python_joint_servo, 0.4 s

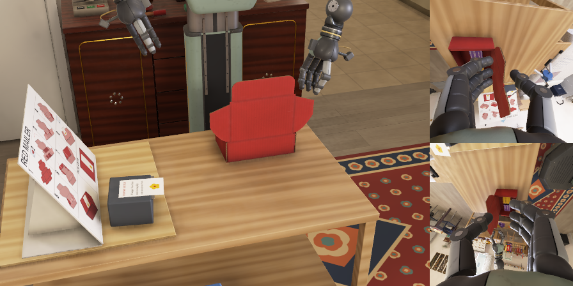R joints -23 124 27 111 -48 35 -38, 530 -300 344, 22 39 -89, -97 0 -24, 30, tips 0 -25 145, 23 23 147, 0 23 147, -23 23 147. L joints 106 44 -110 97 -53 11 -29, 627 156 211, 25 -36 -90, 97 11 22, 30, tips 0 25 145, 23 -23 147, 0 -23 147, -23 -23 147. Torso joints 731. Base. Camera 2075 -401 934, -85 15 -51, 19 98 -2
right.servo_j([-0.402, 2.161, 0.476, 1.934, -0.831, 0.610, -0.662])
right.gripper.move(0.030)
right.move_thumb(0.000, -0.025, 0.145)
right.move_index(0.023, 0.023, 0.147)
right.move_middle(0.000, 0.023, 0.147)
right.move_ring(-0.023, 0.023, 0.147)
left.servo_j([1.851, 0.762, -1.928, 1.685, -0.923, 0.193, -0.515])
left.gripper.move(0.030)
left.move_thumb(0.000, 0.025, 0.145)
left.move_index(0.023, -0.023, 0.147)
left.move_middle(0.000, -0.023, 0.147)
left.move_ring(-0.023, -0.023, 0.147)
torso.move(0.731)
base.move(0.000, 0.000, 0.000)

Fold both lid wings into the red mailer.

right.servo_j([-0.405, 2.169, 0.477, 1.931, -0.834, 0.614, -0.661])
left.servo_j([1.851, 0.763, -1.928, 1.689, -0.924, 0.190, -0.514])
left.gripper.move(0.031)
left.move_middle(0.000, -0.023, 0.146)
left.move_ring(-0.023, -0.023, 0.146)
